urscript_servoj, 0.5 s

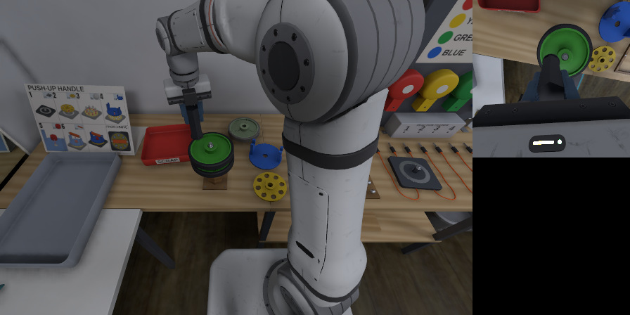R joints -33 14 97 0 68 -163, 473 271 341, 0 1 -100, 28 -96 -1, 32. Torso joints 517. Base. Camera 0 150 742, 63 0 -78, -1 -100 0
servoj([-0.5795, 0.2490, 1.6987, 0.0044, 1.1896, -2.8431])
rq_move(182)
set_torso([0.517])
set_base([0.000, 0.000, 0.0000])

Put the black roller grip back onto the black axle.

servoj([-0.5097, 0.2223, 1.7536, -0.0003, 1.1672, -2.8930])
rq_move(254)
